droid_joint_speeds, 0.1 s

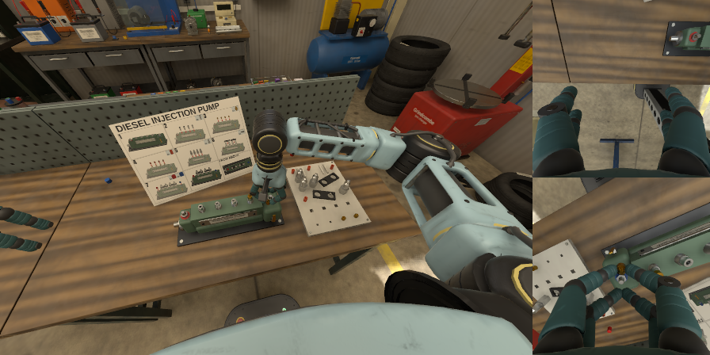R joints 76 35 -77 115 81 -99 10, 398 -86 156, -1 -1 -100, 39 92 -1, 8, tips 18 -12 131, 19 12 131, -19 7 128, -19 -5 128. L joints 119 96 -89 124 -75 116 -59, 316 398 306, 0 0 -100, 0 -100 0, 112, tips 19 66 131, 19 -66 131, -19 -66 131, -19 66 131. Torso joints 780. Base. Head -13 52. Camera 127 -15 594, 60 -14 -78, -22 -98 0

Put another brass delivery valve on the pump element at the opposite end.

[0.15, -0.85, -0.02, -0.76, -0.02, -0.06, 0.09, 1.00, 0.000, 0.000, 0.000, 0.000, 0.000, 0.000, 0.000, 0.000, 0.000, 0.000, 0.000, 0.000, 0.00, 0.00, 0.00, 0.00, 0.00, 0.00, 0.00, 0.00, 0.000, 0.000, 0.000, 0.000, 0.000, 0.000, 0.000, 0.000, 0.000, 0.000, 0.000, 0.000, 0.000, 0.000, 0.000, 0.00, 0.00, 0.00]
